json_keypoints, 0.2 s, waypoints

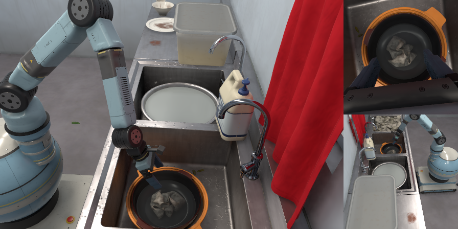R 770 -225 237, 48 1 -88, 2 -100 0, 94. Camera 836 -933 1107, -2 78 -62, 100 5 3
{"arm": {"points": [712.7, -225.3, 342.5, 769.4, -167.5, 237.2, 771.4, -281.5, 237.5]}}

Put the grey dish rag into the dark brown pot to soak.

{"arm": {"points": [690.3, -225.4, 388.3, 749.7, -167.8, 284.4, 751.7, -281.8, 284.8]}}
